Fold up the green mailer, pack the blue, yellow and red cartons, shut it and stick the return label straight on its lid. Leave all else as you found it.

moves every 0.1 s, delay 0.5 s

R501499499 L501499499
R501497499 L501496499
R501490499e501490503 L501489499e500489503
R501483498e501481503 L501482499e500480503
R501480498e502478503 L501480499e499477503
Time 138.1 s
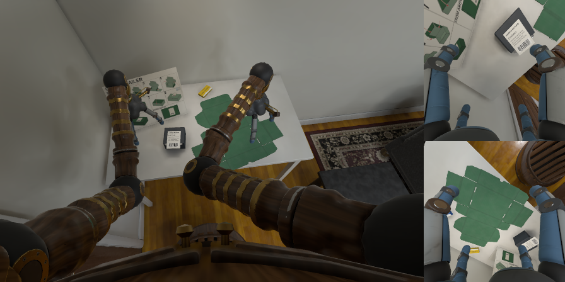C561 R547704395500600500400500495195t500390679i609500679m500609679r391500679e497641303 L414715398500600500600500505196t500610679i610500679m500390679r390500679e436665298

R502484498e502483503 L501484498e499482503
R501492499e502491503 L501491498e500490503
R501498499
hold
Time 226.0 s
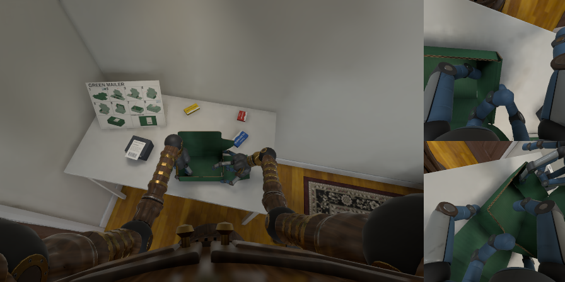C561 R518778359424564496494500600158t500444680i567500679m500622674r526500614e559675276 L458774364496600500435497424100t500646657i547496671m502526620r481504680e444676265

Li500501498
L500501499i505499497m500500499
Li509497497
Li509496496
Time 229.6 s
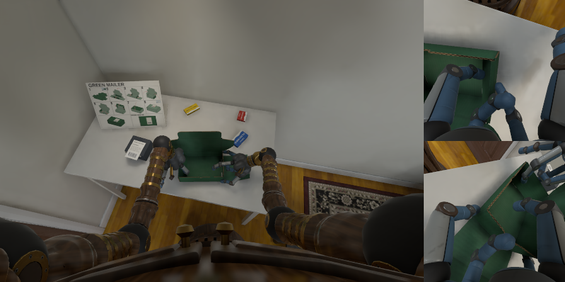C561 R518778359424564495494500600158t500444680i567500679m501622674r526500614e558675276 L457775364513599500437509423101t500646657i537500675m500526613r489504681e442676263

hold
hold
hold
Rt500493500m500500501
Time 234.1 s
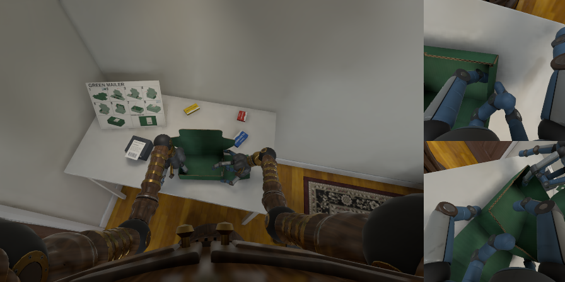C561 R518778359424564496494500600161t500447678i567500679m499628670r526500614e558675276 L458777366513599500434509425100t500646657i526500676m500526612r491503679e442675267

Lr510512498
Lm500499504r511516497
Lm502499504r515513493
Lm503498503r514505492
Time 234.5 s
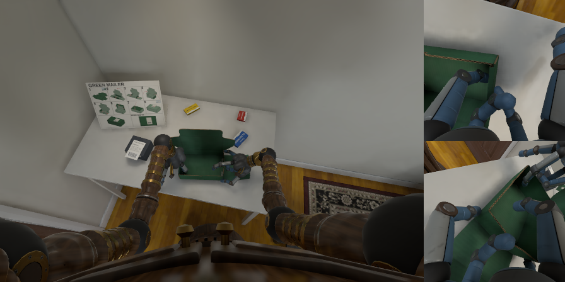C561 R518778359424564496494500600161t500447678i567500679m499628670r526500614e559675276 L458777366514599500434509425101t500646657i522500677m500526613r483493680e442675267

Lm505498503r507494495
hold
hold
Lm499500501r489484504
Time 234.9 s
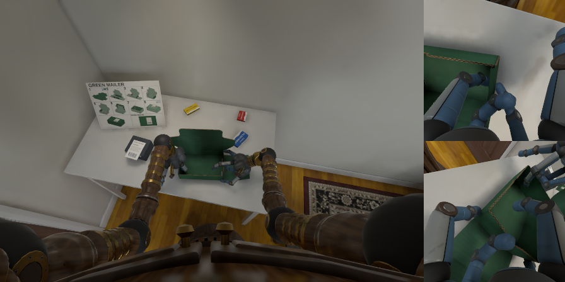C561 R518778359424564496495500600161t500447678i567500679m499628670r526500614e558675276 L458777366514599500434509425100t500646657i517498673m499526614r491508680e442675267

Lm498500502r487484504
Lm497500502r487484504
Rt500488502m500500501 Lm497499503r491484501
Rt500481503m499500500 Lm498498505r500487499
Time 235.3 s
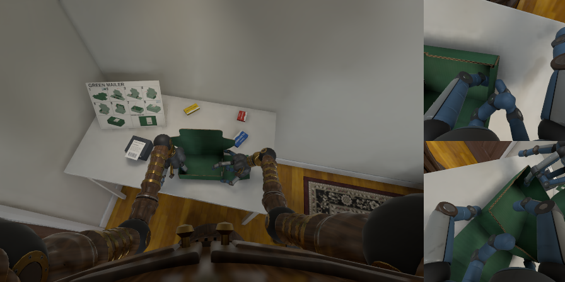C561 R518778359424564496495500600161t500447678i567500679m498628670r526500614e559675276 L458777366514599500435509425101t500646657i518497673m501526613r496510676e442675267

Rt500475503 Lm500498506r511492497
Rt500495500m500500499
Rt500508499m501501499
Rt500513498 Lm503500499
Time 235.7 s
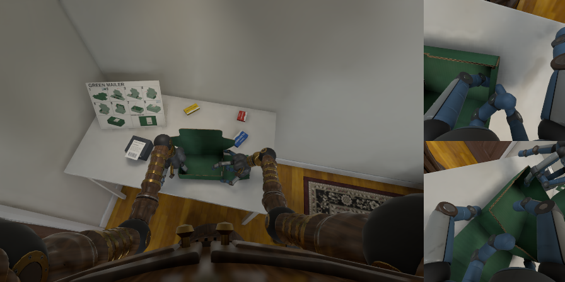C561 R518778359424564496495500600161t500447678i567500679m499628670r526500614e558675276 L458777366514599500434509425100t500646657i515497672m499527612r482497681e442675267

Rt500511498m501501499 Li490504493m504500497
Rt500515497m501501499 Lm505500496r509496496
Rt500517497 Lm504499497
Rt500515497 Lm502499499
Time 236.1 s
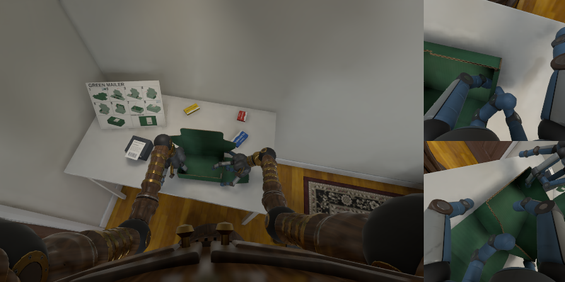C561 R518778359424564495494500600180t500428680i567500679m498628670r526500614e559675276 L458777366513599500435509425101t500646657i514496671m498526615r481492683e442675267

Rt500508499 Lm499499503
Rt500498502
Rt500488504
Rt500480504 L501502497m497500504
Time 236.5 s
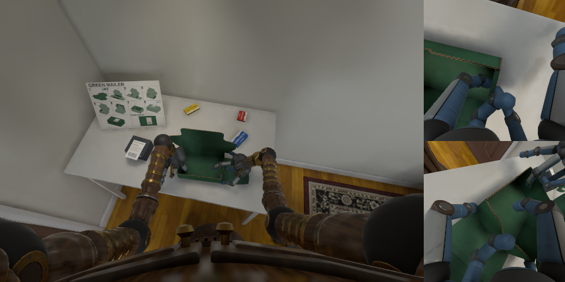C561 R518778359424564495493500600167t500442678i567500679m499629669r526500614e558675276 L458777367513599500435509425100t500646657i514496671m502526611r481492683e442675267

Rt500478501 L501506497m495500505
Rt500484499 L501510497m494500507
Rt500499498 L501512497499501500500m495499508
Rt500511499 L500514497499501501500m498497509
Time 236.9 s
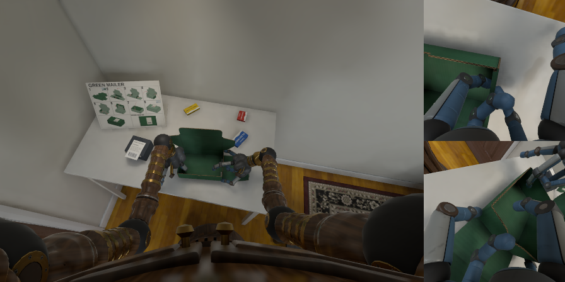C561 R518778359424565495493500600162t500448678i567500679m500629668r526500614e558675276 L457776367513599500435509425101t500646657i514496671m502526611r481493683e442675267

Rt500515499 L500516497499501502500m502495510
L500518497498501502500
Rt500509499 L501518496
Rt500511499 L501518495498500501500m505496507
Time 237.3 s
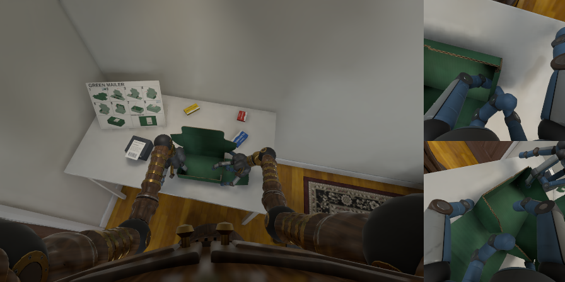C561 R518778359424564495494500600186t500424680i567500679m500629668r526500614e558675277 L458777367513599501435509425099t500646657i514496670m497528612r482492683e442675268

Rt500513499 Lm507493511
Rt500511499 Lm507493514
Rt500509499 Lm508494517
Rt500507499 Lm508494518
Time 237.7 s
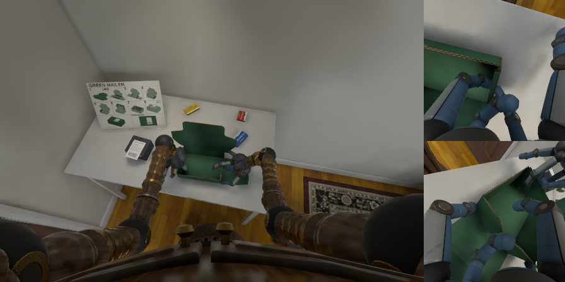C561 R518778360424564495494500600173t500437679i567500679m500629668r526500614e558675279 L457778369511599502434509425098t500646657i515496670m498529608r484493682e442675270

Rt500504498 Lm508494518
Rt500502498 L503517492498501505500
Rt500501498 L503519492499501509500
Rt500500499 L504520491499502511500
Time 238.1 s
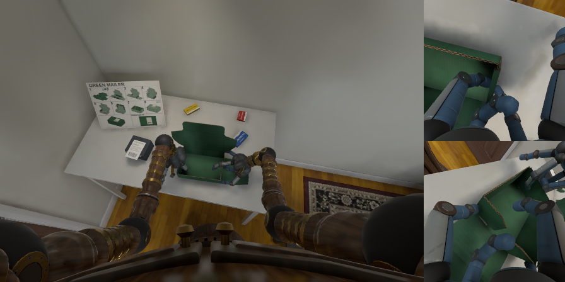C561 R518778359424564495493500600167t500443679i567500679m500629668r526500614e558675278 L457778369512599502435509425099t500646657i517496671m500528606r486494681e442675270

L504520491499502511500
L504521490499501512500m498493515r505495498
Rt500501501 L504522490499501513500m498494516r506494497
Rt500501502 L503522491498501511500
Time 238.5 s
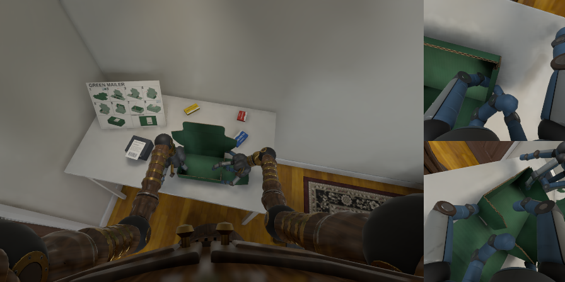C561 R518778360424565495493500600169t500441678i567500679m500629668r526500614e558675278 L457778369510599501435507424098t500646657i518496672m501529606r487493681e442675271

Rt500502503 Lm503495519
Lm506495519r508494496
Rt500501501
Rt500500499 L500521492497502503500
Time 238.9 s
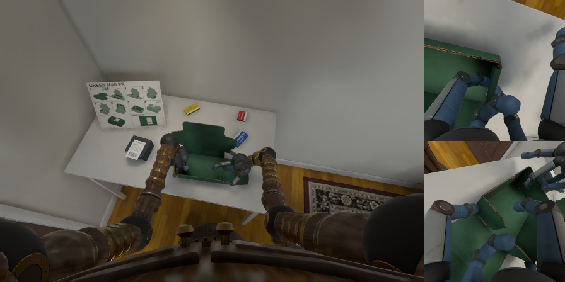C561 R518778360424565495493500600170t500440678i567500679m500629668r526500614e558675278 L457779369499600502435501424096t500646657i518496671m499531602r487492681e443675271

Rt500499497
Rt500499495 L501521491
Rt500499495 Li510500499m505493511r492500501
Rt500500497 Li510502500m506493510r490505502
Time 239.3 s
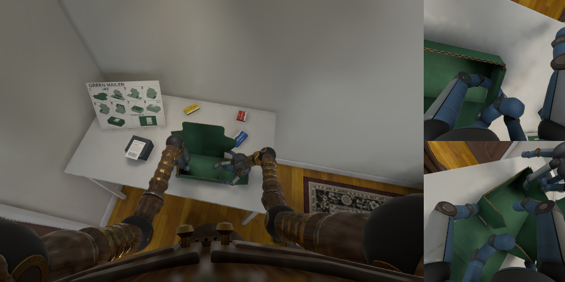C561 R518778360424564495493500600169t500441681i567500679m500629668r526500614e558675279 L457779370494600503435498424094t500646657i517496671m497533601r487492682e443675272

Rt500501501 Li510504499m506493510r490507501
Rt500503505 Li510503499m506495515r491505500
Rt500507506 Li511500500m506496519r499500499
Rt500508505 Li513498502m506496519r502497499
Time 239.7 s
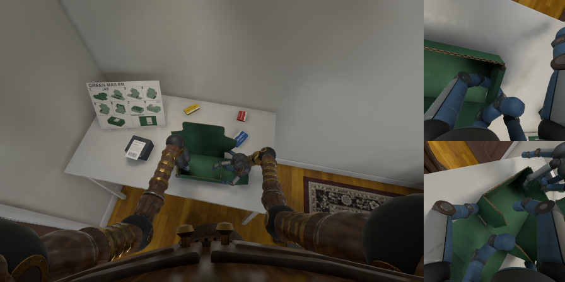C561 R518778360424564495493500600170t500439677i567500679m500629668r526500614e558675278 L457779370494600502434498425094t500646657i517496671m497533601r487492681e443675271

Rt500508503 Li510498502m507496519r504497499
Rt500505500 Lm506496519
Rt500503496 Lm505496519
Rt500494495 Lm501496520r501500500
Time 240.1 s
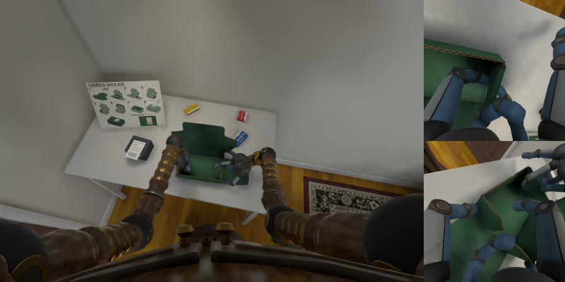C561 R518778359424564495493500600170t500439679i567500679m500629668r526500614e558675277 L457779370494600503434498425095t500646657i529499669m499531594r477498682e444675271

Rt500491495 Lm498496520
Rt500492494 Lm495496520
Lm494496520
Rt500502500 Lm494496519
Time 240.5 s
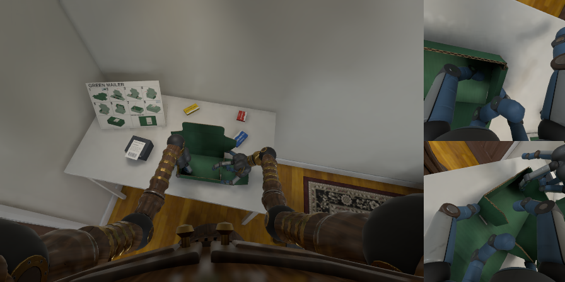C561 R518778359424564494493500600167t500443682i567500679m500629668r526500614e558675278 L457780369493600501434496425094t500646657i540497671m502533593r480495681e443674273

Rt500505504 L497511494499502500500m498497520
Rt500506504 L498504496499505498500m503497520
Rt500510505 L498498498499507497500m504497520
Rt500505502 L498494499499508497500m505496520r502500499
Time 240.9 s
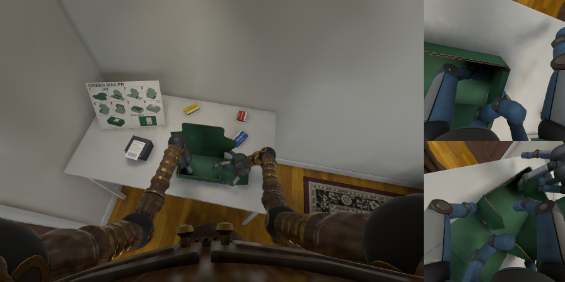C561 R517778359424564495494500600175t500434675i567500679m500629668r526500614e558675277 L458780368491600501434495425094t500646657i541497671m499533592r480495681e444675272

L499491500499509497500m507495518r501500500
Rt500500498 L500488500500509498500m507494514
Rt500498497 L501489500500506498500m504492508
Rt500497497 L501494500500503499500m498491505r502499499
